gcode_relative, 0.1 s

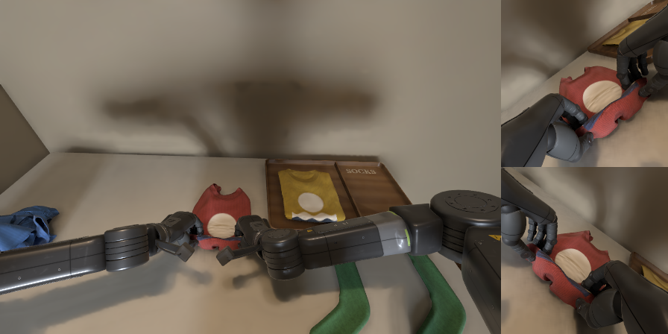R 431 49 800, 9 21 -97, 96 23 14, 3, tips 18 43 121, 21 62 126, 4 60 125, -12 58 122, -27 59 110. L 440 175 799, 10 -20 -98, -96 24 -15, 4, tips 18 -42 121, 21 -60 125, 4 -60 124, -13 -58 122, -28 -59 109. Base. Head 0 36. Camera 122 41 1341, 76 -2 -65, 0 -100 3

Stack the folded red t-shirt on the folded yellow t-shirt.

T1 G91 G1 X0.0 Y0.0 Z0.0 A0.0 B0.0 C0.0 S0.0
T2 G91 G1 X0.0 Y0.0 Z0.0 A0.0 B0.0 C0.0 S0.0
T2 M100 (index) -0.3 1.3 -0.5
T2 M100 (middle) 0.0 1.1 0.0
T2 M100 (ring) 0.9 1.0 -0.8
